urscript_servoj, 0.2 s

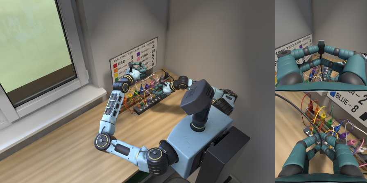R joints 18 58 -20 125 57 -57 83, 527 -198 168, 65 42 -63, 67 -71 22, 0, tips 19 -5 131, 19 5 132, -19 7 132, -19 -8 132. L joints 77 27 -59 93 104 -28 67, 559 -96 442, 32 -95 -1, -95 -32 1, 10, tips 19 13 108, 19 -13 108, -19 -6 109, -19 6 109. Torso joints 676. Base. Camera -267 610 1294, 55 -45 -70, -64 -77 -2
servoj([0.3174, 1.0192, -0.3448, 2.1756, 1.0028, -0.9948, 1.4484]) # right
rq_move(255) # right
set_thumb([0.019, -0.005, 0.131]) # right
set_index([0.019, 0.005, 0.132]) # right
set_middle([-0.019, 0.007, 0.132]) # right
set_ring([-0.019, -0.008, 0.132]) # right
servoj([1.3403, 0.4731, -1.0255, 1.6170, 1.8163, -0.4864, 1.1707]) # left
rq_move(232) # left
set_thumb([0.019, 0.013, 0.108]) # left
set_index([0.019, -0.013, 0.108]) # left
set_middle([-0.019, -0.006, 0.109]) # left
set_ring([-0.019, 0.006, 0.109]) # left
set_torso([0.676])
set_base([0.000, 0.000, 0.0000])

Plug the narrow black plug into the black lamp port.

servoj([0.0438, 1.1243, -0.0808, 2.0901, 1.0343, -0.7079, 1.5112]) # right
set_thumb([0.019, 0.007, 0.125]) # right
set_index([0.019, -0.014, 0.121]) # right
set_middle([-0.019, -0.012, 0.123]) # right
set_ring([-0.019, 0.010, 0.123]) # right
servoj([1.4981, 0.3044, -1.2438, 1.4535, 1.2754, -0.3006, 1.7462]) # left
rq_move(255) # left
set_thumb([0.019, 0.012, 0.107]) # left
set_index([0.019, -0.011, 0.107]) # left
set_middle([-0.019, -0.003, 0.107]) # left
set_ring([-0.019, 0.002, 0.107]) # left
set_base([0.000, 0.000, 0.0001])
